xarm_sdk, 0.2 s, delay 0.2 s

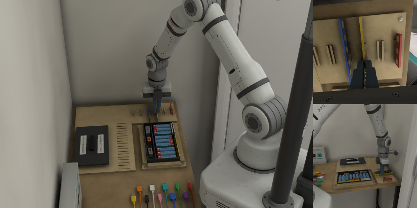R 569 -120 28, 0 0 -100, -73 -69 0, 3. Base. Camera -361 1096 1102, 50 -65 -56, -79 -61 0
arm.set_servo_cartesian([569.0, -119.6, 28.3, -179.9, 0.1, -46.7])
arm.set_gripper_position(22)
base.move(0.0, 0.0, 0.0)

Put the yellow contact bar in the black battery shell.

arm.set_servo_cartesian([566.7, -117.1, 42.4, -179.9, 0.1, -46.6])
arm.set_gripper_position(0)
base.move(0.2, 0.0, 0.0)
